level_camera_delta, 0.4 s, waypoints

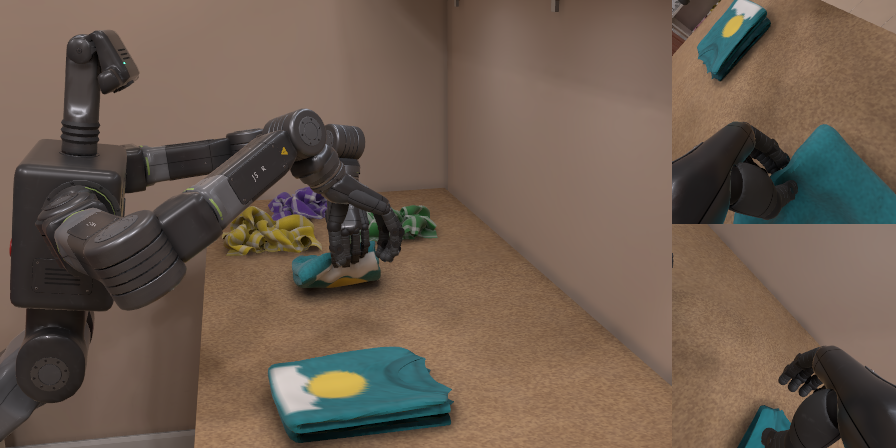R 24 393 1234, 0 100 0, 93 0 37, 52, tips 15 13 124, 21 80 125, 4 80 125, -13 81 122, -27 83 110. L -13 499 1547, -2 96 28, -5 -28 96, 5, tips 16 -39 123, 21 -59 125, 4 -59 125, -12 -54 122, -28 -55 109. Base. Camera 576, -1 27 96, 100 4 0

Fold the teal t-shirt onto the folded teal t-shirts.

R500500500500500500499t500500500i500500500m500500500r500500500l500500500 L499497501500500500495t501482493i499513495m500507497r500503499l500501500 B500500500
